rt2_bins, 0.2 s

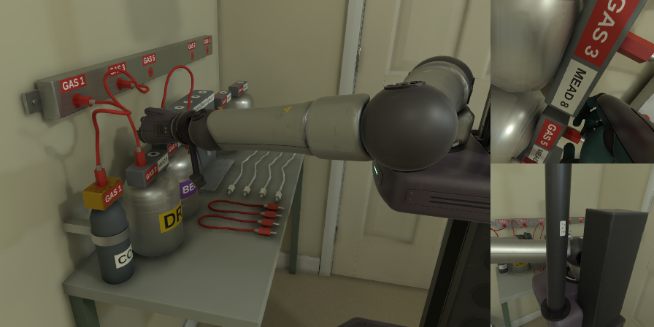R 631 25 221, 32 -91 -26, 95 33 0, 15, tips 17 26 107, 17 68 108, 6 43 74, -10 41 66, -22 39 59. Base. Camera 239 761 508, 23 -88 -41, -97 -25 0

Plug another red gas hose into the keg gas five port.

0 125 133 130 128 128 129 216 128 128 128 128 128 128 128 128 128 128 128 128 128 128 128 128 128 128
